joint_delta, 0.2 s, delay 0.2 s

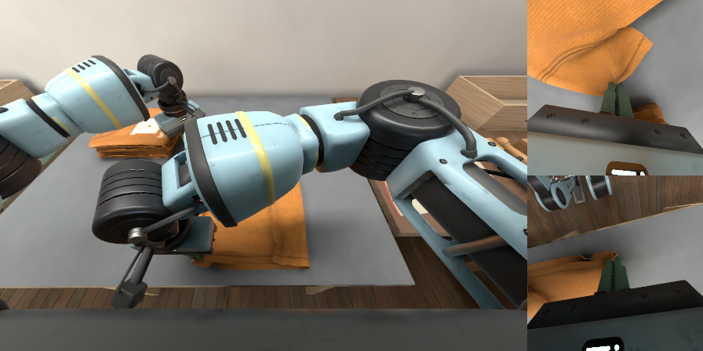R joints 127 -11 -94 100 -88 84 -69, 318 139 14, 0 0 -100, -1 100 0, 3. L joints 120 31 -86 70 -93 90 -96, 640 227 14, 0 -1 -100, -71 71 -1, 4. Torso joints 301. Base. Head 0 52. Camera 221 0 394, 62 0 -79, 0 -100 0

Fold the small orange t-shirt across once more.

R486508513479536509469503 L514486504459509518422502 B500500500 E500499
